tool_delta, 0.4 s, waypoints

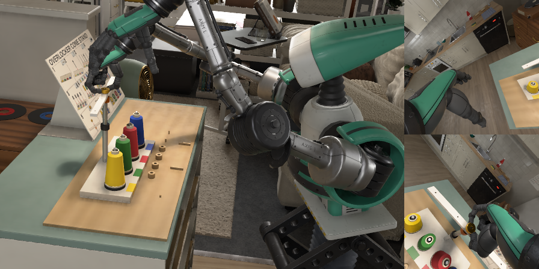R -235 523 1333, 0 100 -1, -97 0 -25, 4, tips 8 33 107, 27 60 107, 7 44 71, -10 42 64, -22 40 58. L -132 331 997, 0 100 0, 99 0 15, 96, tips 15 12 123, 21 -106 124, 4 -106 125, -13 -107 122, -28 -104 102. Base. Camera 1627, 3 43 90, 100 -8 0

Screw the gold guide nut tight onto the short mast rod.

R500500500500500500496t509506497i494493496m500500499r500500500l500500500 L500500500
